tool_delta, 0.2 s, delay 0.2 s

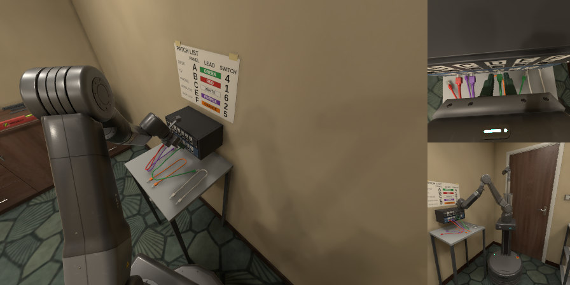R -171 578 619, 35 87 35, 71 0 -70, 21. Base. Head -67 42. Camera 718, 0 67 74, 100 0 0

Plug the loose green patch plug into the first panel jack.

R498500489500500500503 B500500500
